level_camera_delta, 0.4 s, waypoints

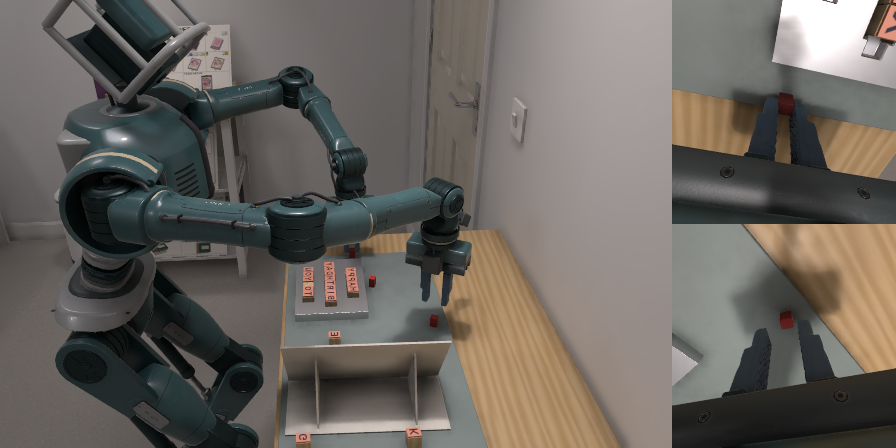R 172 677 946, 0 100 0, 90 0 -43, 27. L 17 715 1205, 1 100 0, -100 1 -2, 13. Base. Camera 751, -1 48 88, 100 3 0

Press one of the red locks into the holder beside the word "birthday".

L487473485500500500487 B500500500
